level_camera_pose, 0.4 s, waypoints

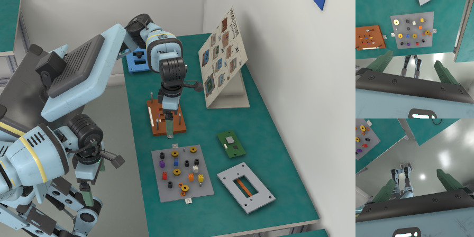R -224 991 752, 0 100 0, -13 0 -99, 110. L -14 1037 1060, 0 100 0, -13 0 -99, 110. Base. Camera 1337, 0 70 72, 100 0 0
R444748438500600500487500401110 L497759515500600500487500401110 B500500500

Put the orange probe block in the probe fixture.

L496759515500600500487500401110 B506447443
